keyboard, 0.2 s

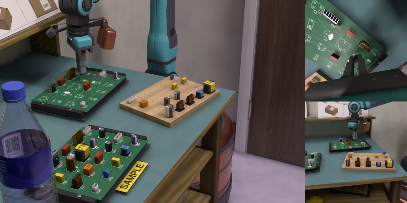R -241 671 1512, 0 100 0, -45 0 89, 12. Camera 1582, -1 46 89, 100 2 0

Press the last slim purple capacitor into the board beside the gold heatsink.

> d1 f3 x12
